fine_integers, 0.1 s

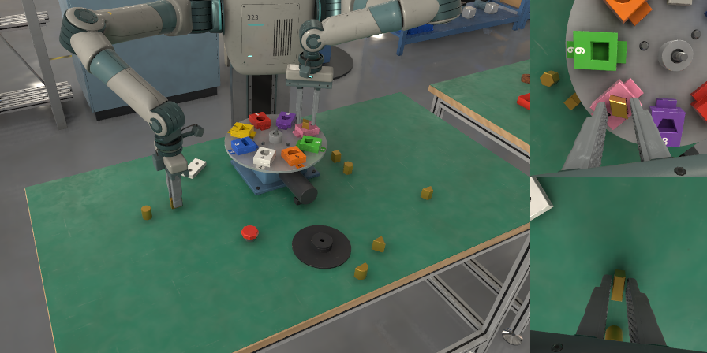R 614 -322 848, -1 -1 -100, 93 36 -1, 20. L 435 71 974, 0 1 -100, -24 -97 -1, 31. Base. Camera 1648 -222 1717, -78 11 -61, 13 99 2
61380,-32224,84752,-17761,-25875,149,2027,43503,7126,97440,-31105,3835,42,3134,0,0,0

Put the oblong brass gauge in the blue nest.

61318,-32280,84672,-17784,-25923,113,0,44321,8331,100376,-31223,2611,61,3134,-3,4,2
